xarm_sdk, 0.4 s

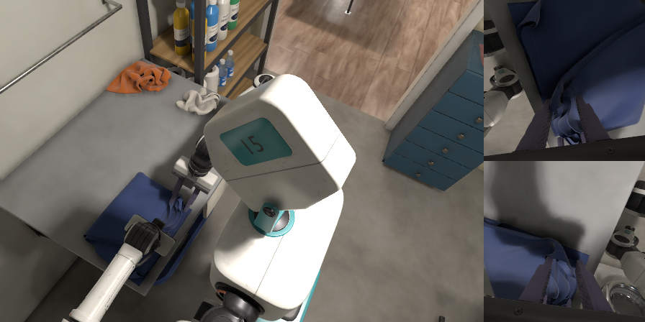R 356 -54 207, 16 38 -91, -98 -3 -19, 42. L 355 60 208, 17 -37 -91, 98 -2 19, 42. Base. Camera 60 325 1201, 17 -53 -83, -88 -46 12
right.set_servo_cartesian([356.0, -54.4, 207.4, -168.2, 21.3, -83.6])
right.set_gripper_position(278)
left.set_servo_cartesian([355.4, 60.2, 208.0, 168.2, 21.1, 84.3])
left.set_gripper_position(282)
base.move(0.0, 0.0, 0.0)

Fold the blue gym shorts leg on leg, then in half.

right.set_servo_cartesian([346.4, -51.1, 206.6, -175.0, 22.0, -86.1])
right.set_gripper_position(318)
left.set_servo_cartesian([345.9, 57.2, 207.4, 175.1, 21.6, 86.8])
left.set_gripper_position(312)
base.move(0.1, 0.0, 0.0)
